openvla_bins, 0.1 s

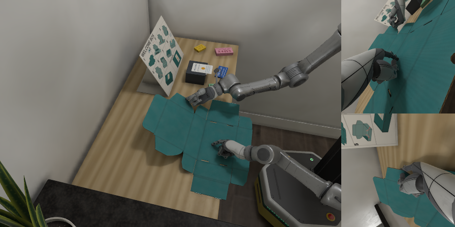R 86 -68 1274, -75 30 -58, -49 34 80, 0, tips 27 86 102, 31 119 131, 6 44 70, -11 41 63. L 235 200 1198, -40 60 69, 66 71 -24, 0, tips 27 -85 102, 31 -119 131, 5 -44 70, -11 -40 63. Base. Camera 1806, 0 -66 -75

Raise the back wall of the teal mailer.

141 125 120 142 110 121 0 128 128 128 128 128 128 128 128 128 128 128 128 128 127 128 128 128 128 0 128 128 128 128 128 128 128 128 128 128 128 128 128 128 128
